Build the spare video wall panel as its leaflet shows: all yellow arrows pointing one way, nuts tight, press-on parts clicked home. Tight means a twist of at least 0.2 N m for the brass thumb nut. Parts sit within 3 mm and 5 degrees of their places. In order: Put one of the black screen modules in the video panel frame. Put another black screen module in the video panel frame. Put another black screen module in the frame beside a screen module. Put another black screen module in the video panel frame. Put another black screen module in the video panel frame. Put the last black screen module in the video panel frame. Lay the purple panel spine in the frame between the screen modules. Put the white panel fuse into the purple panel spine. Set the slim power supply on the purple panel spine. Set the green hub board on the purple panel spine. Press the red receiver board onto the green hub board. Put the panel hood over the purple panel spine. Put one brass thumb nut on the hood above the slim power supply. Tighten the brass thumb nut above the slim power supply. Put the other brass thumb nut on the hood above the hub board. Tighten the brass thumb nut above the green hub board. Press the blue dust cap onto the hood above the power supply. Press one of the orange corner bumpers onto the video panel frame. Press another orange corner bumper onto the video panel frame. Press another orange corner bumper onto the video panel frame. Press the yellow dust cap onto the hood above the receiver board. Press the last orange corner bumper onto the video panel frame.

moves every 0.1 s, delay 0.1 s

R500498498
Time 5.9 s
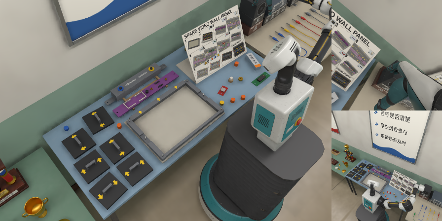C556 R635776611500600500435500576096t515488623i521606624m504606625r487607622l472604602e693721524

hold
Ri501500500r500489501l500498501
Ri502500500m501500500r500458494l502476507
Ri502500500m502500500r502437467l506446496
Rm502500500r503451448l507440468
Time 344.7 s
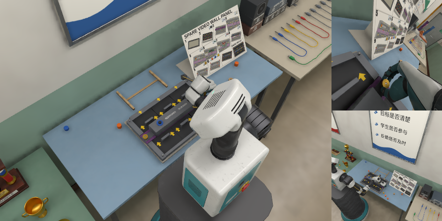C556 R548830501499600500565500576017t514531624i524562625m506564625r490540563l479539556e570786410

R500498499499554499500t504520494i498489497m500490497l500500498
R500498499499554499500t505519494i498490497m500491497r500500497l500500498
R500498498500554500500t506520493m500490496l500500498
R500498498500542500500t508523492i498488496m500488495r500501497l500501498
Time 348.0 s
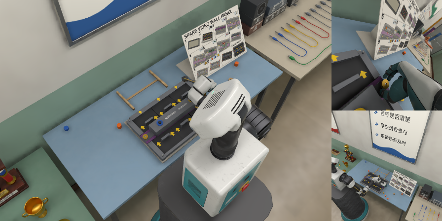C556 R549829501500600500541500591025t515527625i524568625m506567625r490540566l478539560e577787407

Rt500499500i500495500m500495500
Rt500499500i500495500m500498500
R500499499500501500500i500495500m500500499
R499499499500504500500t501508498i500498499m500496498l501500499
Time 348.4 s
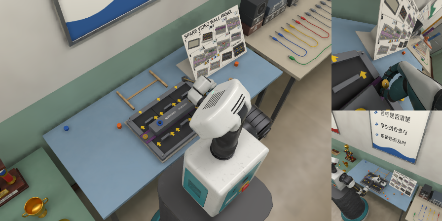C556 R549829501500600501542500591022t515526625i524563626m506564626r490540566l478539560e577787407

R499499498500509500500t502519495i499494498m499491497r500501498l501501498
R499499499500526500500t502523493i498491497m499489496r500500497l501500497
R500499499500544500500i498491497r500500497l501500497
R500499499499552500500t504523492i498490496m500487494r500500497
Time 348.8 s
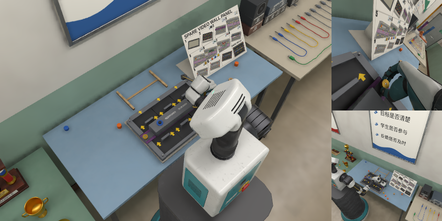C556 R548829501499600501565500576017t512530624i524561625m506564625r490540563l479539558e567786411

R500498499499554499500t508525491i498489496m500486494r500500497l500500497
R501498498499555499500t511527490i497488495m500484493r500500497
R501498497500551500500t514527490i497489496r500500497l500500498
R501497496500533500500t516526490m499483492r500501497l500501498
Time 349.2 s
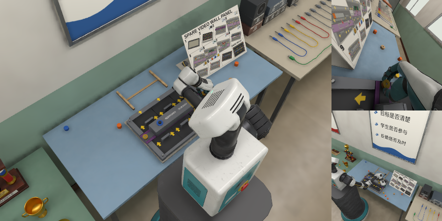C556 R548830502500600500600500509015t506531623i525559624m507564625r491540560l479539554e551776425

R499497497500513500500t518527490l500501498
hold
Rt519527490i497488495r499501499l500501499
hold
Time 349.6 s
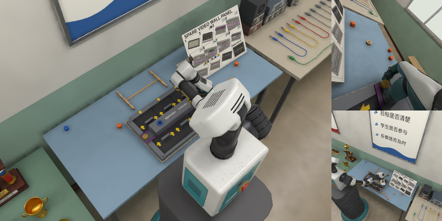C556 R549829501501600500599499489015t506532623i525560625m508563625r491541557l479540552e549773427

R499498499500498500500t511514497i498494498m498491497
R499498499500493500500t499500500i500499500m500499500r501499500l500499500
R499498499500480501500t500498500i500502500m500502500
R499498499500463501500t500496500i500504500m501504500
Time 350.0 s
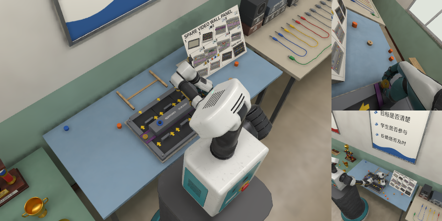C556 R549829501501600500600499497017t505531623i525561625m508564626r491541557l478540552e551776425

R500498498500451500500t503493500i500506500m500506499r500500502l500500502
R501498498501448500500t506494501i499506500m499506499r499499504
R501498499501447500500t507497501m498503500r499500507l501499505
R500499499500446500500i499502500m499500500l501499503
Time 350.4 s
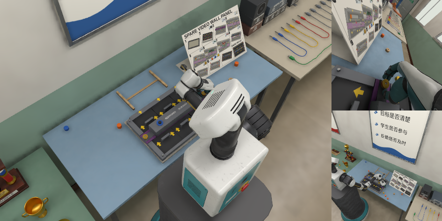C556 R548829501500600500579500562031t510524624i524569625m508571625r490540560l478540554e567786411

R500498499500459500500t503500500m499498500
R500498499501479500500t502500500r500500502l500500502
Rr500500502
hold
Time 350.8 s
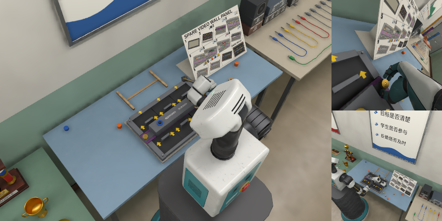C556 R549829501501600500541499591031t514524624i524570625m506570625r490540565l479539558e577787407

Rl500500502
Rt501504500i500496500m500496500
R500499500499500501500
Rt500504500i500496500m500496500
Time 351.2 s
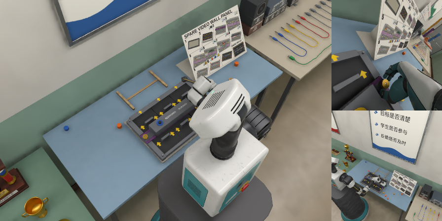C556 R549829501500600500541499591027t515526624i524568625m506567625r490540566l478539560e577787407

R500498499500501501500t500504500i500496500m500496500
Rt500499500i500496500m500496500
R500498499500501500500i500496500m500498500
Rt501510497i499496498m500496498r500500499l501500499
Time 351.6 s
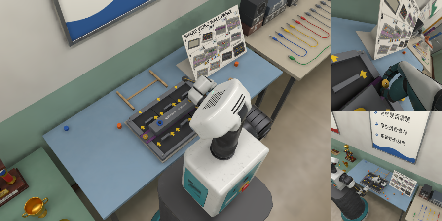C556 R549829501499600500542500591022t515527624i524564626m506564625r490540566l478539560e578787407

R499499499500504500500t502522494i498491497m500491496r500500497l501500497
R499498499500510500500t502522493i498491497
R499498499500526500500t502520494r500500497l501500497
R500498500500543499500t503520494i499490497m499491496r500500497l501500497
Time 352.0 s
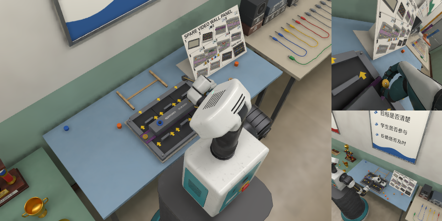C556 R549829501499600500552501586018t513530624i523563625m507563625r490540563l479539557e572787409

R500498500499553499500t506523492i499489496m499489495
R500498499499555499500t510526491i498489496m499487494r500500497l500500498
R500498499499555499500t512528490m499484493l500500498
R501498497500552499500t512527490r500501497l500501498
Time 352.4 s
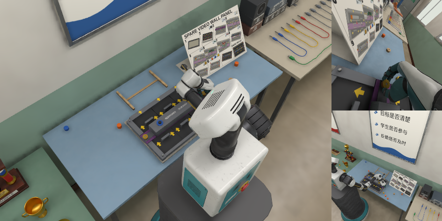C556 R548830502499600500596501528016t509531623i524560624m507565625r490540560l479539554e554779422

R501498496500533500500t514526490l500501498
R501498495499513500500t517526490m498482492
Rt518526490r500501499l500501499
R500498495500501500500
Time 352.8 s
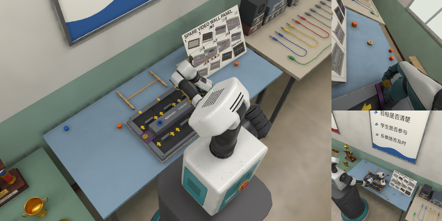C556 R548829502500600500599500490015t506532623i525558624m506565625r490541557l479540552e549773428

Rt519526489r499501499l500501499
hold
R501498495499498500500t510514497i498496499m500491497r500501500
R501498496499493500500t499500500i500499500m500499500r501500500l500500501
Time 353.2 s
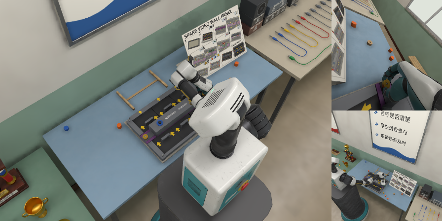C556 R548829502500600500599500490015t508532623i525559624m505565625r490541556l478541551e549774427

R501498496500480501500t498498500i500502500m500502500
R501499496500463501500t499497500i500504500m500504500
R501499496500451500500t502494500i500506500m500506500r500499502l501499502
R500499498500447500500t506494501i499507501m501503500r500497503l501498503
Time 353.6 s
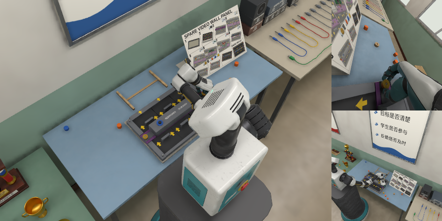C556 R549829501500600499596501527022t507528623i525563624m505568626r491541557l478541552e558782418

R500499499501446501500t507496501i498506501m501500500r499499506l500499502
R500498500501445501500t505499501i499503501r499500504l501498503
R499498499501457500500r500500503l501498503
R498497499501478500500t501501500r500500502
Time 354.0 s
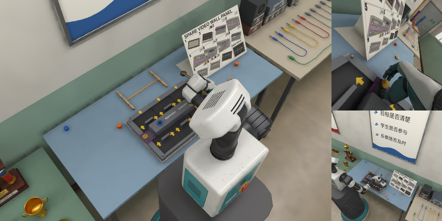C556 R549829501500600499552501585031t514523624i524569626m506570626r490540562l479539556e576787408

Rr500500502l500500502
hold
Rt501500500r500500502
Rt501505500i500494500m500494500r500501502l500501502
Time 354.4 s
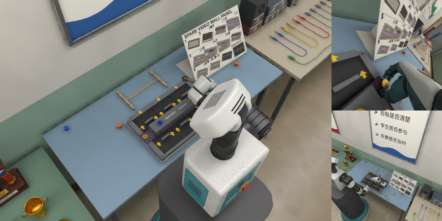C556 R548829501500600499542501591030t514524624i524569626m506569626r490540565l479538558e577787408

R500499499
R500499499501500500500t500505500i500493500m500494500
Rt500502500i500493500m500499500
Rt500501499i499498499m500498499
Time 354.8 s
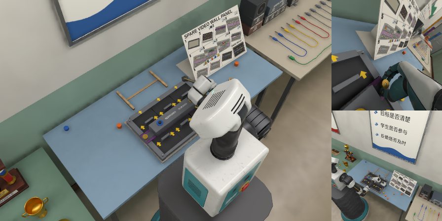C556 R549829501500600500542500591021t515528625i524563626m506564626r490540567l479539560e577787407

R499499499500501500500t501512497i498494498m500493497r500500498l500500499
Rt502521493i498491496m500489495r500500497l500500497
R500498499500504500500t502521493i498490496l501500497
R500498499500510500500i498490497m499489496r500500497
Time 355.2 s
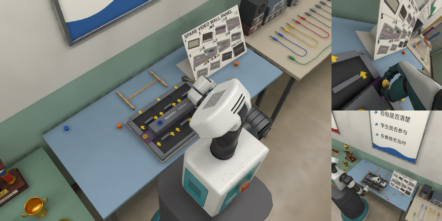C556 R549830501500600500543500590018t515529624i524562625m507563625r490540564l479539558e577787407

R500498499500526500500t502521494i498489497r500500497l501501497
R500498499500543500500t503523492i498488496m499488495
R500498499500552500500t506526490i498487495m500486494r500500497l500500498
R500498498499555499500t510528489i497486494m500485493r500500497l500500498
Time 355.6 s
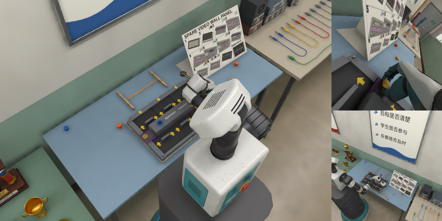C556 R548830501499600500578500562017t509530623i524561625m506563625r490540561l479540555e563784414

R500498499499555500500t513528490l500500498
R500498498500551500500t517527490i497488496m498484493r500501497l500501498
R499497498500533500500t521527490
hold
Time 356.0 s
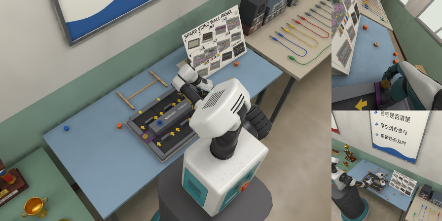C556 R549830502500600501600500494014t505532623i525559625m507564625r491541558l479540552e550774427

Rt519527489i496488495m499483492r499501499l500501499
hold
Rt520528489r499501499
Rt511514497i498494498m499491497
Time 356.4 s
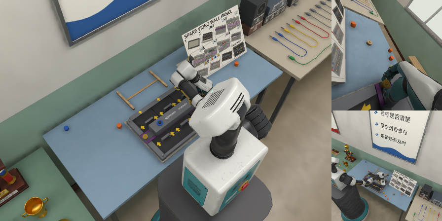C556 R548829502500600500599500489015t508531623i525559625m506564626r490542556l478542551e549774427

Rt499500500i500499500m500499500r501499500
Rt499498500i500502500m500502500
Rt500496500i500504500m500504500
Rt503491500i499512500m500510499r500499502l500499501
Rt505489500i499515499r499499503l500499503
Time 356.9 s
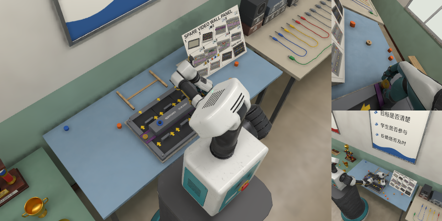C556 R549829501500600500599500489023t507528623i526563625m506568626r491541556l478542551e549774427

Rt506493501i498511500m500505500r499501505l500499503
Ri498504500m500501500r500500506l501499506
Rt503500501l500500504
Ri500499500r500499503l500500503
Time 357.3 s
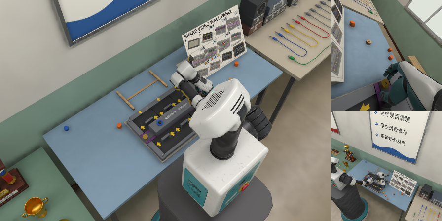C556 R548829501500600500599500489041t513519624i524575625m506575626r490541563l479540556e549773428

R500493499i500499500r500500502l500500502
R500486499r500500502l501499502
R502480500
R506478503500498500500
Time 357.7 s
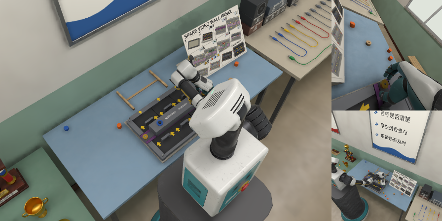C556 R548826501500600500599500489040t514519625i524574625m506575625r490540566l479539559e550773428

R514480510500494501500
R525483517500489501500
R533489520499485501500
R536494520498482501500
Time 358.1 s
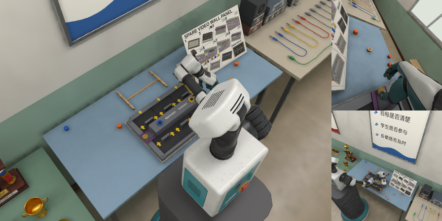C556 R556819507499600500600501500040t514519625i524574625m506575625r490540566l479539560e558773430

R537499518499480500500
R536502514499480500500
R531504510499483500500
R523502506500487500500
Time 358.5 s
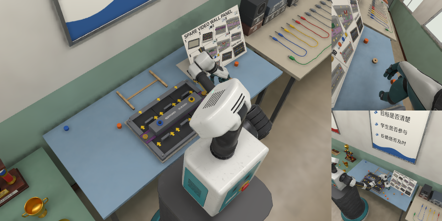C556 R572820514498600496596503527040t514519625i524574625m506575625r490540566l479539560e572773430

R515501503500491500500
hold
hold
hold
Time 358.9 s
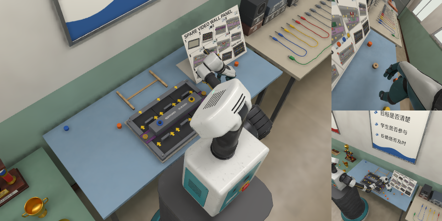C556 R577821515499600496593503538040t514519625i524574625m506575625r490540566l479539560e576774429

hold
hold
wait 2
B500501503
B501503513
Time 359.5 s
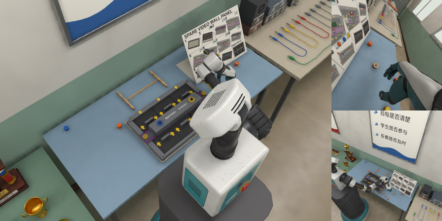C556 R577821515499600496593503537040t514519625i524574625m506575625r490540566l479539560e576774429

R499498498 B502507528
B503510542
B503513554
B503516563
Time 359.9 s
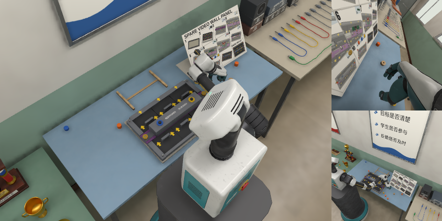C556 R557821517499600496589503546040t514519625i524574625m506575625r490540566l479539560e562774432

B504517568
B504517571
B504517571
B504517569
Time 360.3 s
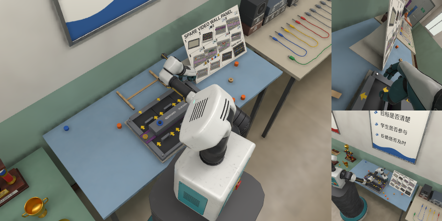C556 R513821514500600495577503564040t514519625i524574625m506575625r490540566l479539560e536774432

B503515561
B503513552
B502510540
B501506526
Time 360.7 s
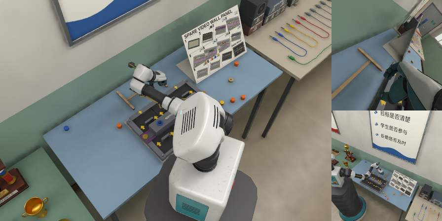C556 R478821504501600496565503576040t514519625i524574625m506575625r490540566l479539560e517774428

B501503512
B502502509
B503503518
B505505532
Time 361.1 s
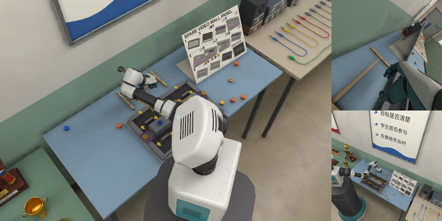C556 R470821501501600496561503579040t514519625i524574625m506575625r490540566l479539560e512774427

B508508546
B510510557
B511512565
B512513570
